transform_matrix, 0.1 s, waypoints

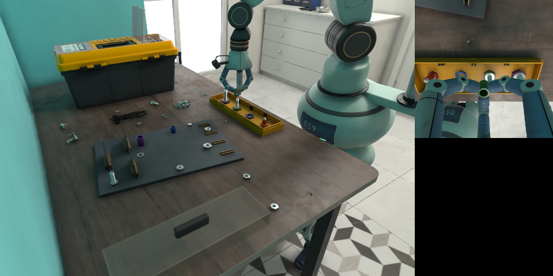R 262 -183 81, 1 1 -100, -52 -85 -2, 13, tips 0 -15 132, 13 7 132, -12 7 132. Base. Camera 835 505 453, -46 -71 -53, -83 55 -1
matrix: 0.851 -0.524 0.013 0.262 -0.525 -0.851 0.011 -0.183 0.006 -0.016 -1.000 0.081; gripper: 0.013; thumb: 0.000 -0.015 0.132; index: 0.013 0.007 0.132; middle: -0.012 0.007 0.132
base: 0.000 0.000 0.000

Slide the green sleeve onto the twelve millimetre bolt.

matrix: 0.851 -0.525 0.000 0.247 -0.525 -0.851 0.001 -0.195 -0.001 0.000 -1.000 0.068; gripper: 0.000; thumb: 0.000 -0.013 0.130; index: 0.009 0.005 0.129; middle: -0.008 0.004 0.129
